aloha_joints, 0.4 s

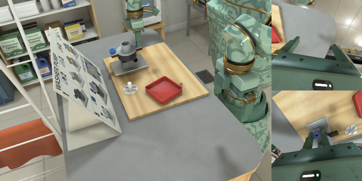R joints 129 35 -108 105 -100 100 -136, 492 -152 125, 0 0 -100, 17 99 0, 26. L joints 154 77 -120 122 154 -127 89, 392 364 169, 0 0 -100, 0 100 0, 110. Torso joints 229. Base. Camera 736 750 658, -16 -74 -66, -94 31 -11
[2.682, 1.345, -2.092, 2.130, 2.693, -2.208, 1.551, 1.00, 2.260, 0.617, -1.889, 1.833, -1.750, 1.738, -2.378, 0.24, 0.229, 0.000, 0.000, 0.000]

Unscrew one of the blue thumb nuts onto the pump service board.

[2.681, 1.344, -2.092, 2.129, 2.693, -2.208, 1.551, 1.00, 2.273, 0.613, -1.907, 1.830, -1.734, 1.723, -2.837, 0.00, 0.229, 0.000, 0.000, 0.000]
